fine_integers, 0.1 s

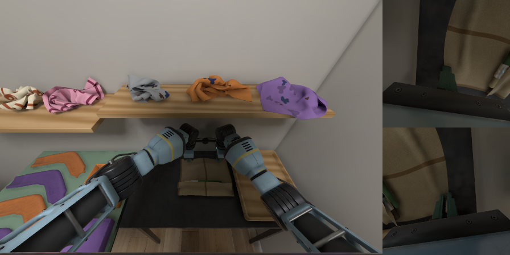R 574 -151 13, 0 0 -100, 100 -2 0, 6. L 574 14 13, 0 1 -100, -100 -1 0, 0. Base. Head 0 42. Camera 165 0 621, 74 0 -67, 0 -100 0
57414,-15093,1318,-22392,-22020,-68,599,57352,1374,1339,-22273,22109,148,0,0,0,0,9,7328

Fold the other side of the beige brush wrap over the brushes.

57413,-15185,1017,-22400,-22007,-26,739,57286,1537,1643,-22273,22107,149,204,-7,0,0,8,7325
